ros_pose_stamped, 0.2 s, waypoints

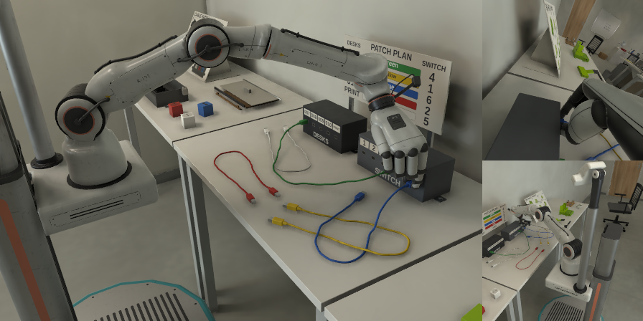R 754 -426 63, 17 -7 -98, -30 -96 2, 0, tips 15 51 175, 23 80 179, 9 64 89, -15 61 79, -31 60 72. Base. Camera -31 -1128 663, 36 81 -47, 89 -44 -7
pose: {position: {x: 0.7545, y: -0.4257, z: 0.0629}, orientation: {x: 0.985, y: -0.148, z: 0.091, w: 0.024}}
gripper: {position: 0.0000}
thumb: {thumb_x: 0.0153, thumb_y: 0.0514, thumb_z: 0.1753}
index: {index_x: 0.0226, index_y: 0.0799, index_z: 0.1789}
middle: {middle_x: 0.0094, middle_y: 0.0641, middle_z: 0.0894}
ring: {ring_x: -0.0147, ring_y: 0.0611, ring_z: 0.0793}
little: {little_x: -0.0314, little_y: 0.0599, little_z: 0.0722}
base: {forward: 0.0000, left: 0.0000, turn_left: 0.000}

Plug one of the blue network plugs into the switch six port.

pose: {position: {x: 0.7561, y: -0.4249, z: 0.0627}, orientation: {x: 0.985, y: -0.143, z: 0.091, w: 0.022}}
thumb: {thumb_x: 0.0243, thumb_y: 0.0783, thumb_z: 0.1658}
index: {index_x: 0.0288, index_y: 0.0482, index_z: 0.1649}
middle: {middle_x: 0.0092, middle_y: 0.0642, middle_z: 0.0886}
ring: {ring_x: -0.0150, ring_y: 0.0616, ring_z: 0.0789}
little: {little_x: -0.0303, little_y: 0.0589, little_z: 0.0729}
base: {forward: 0.0001, left: 0.0000, turn_left: 0.000}
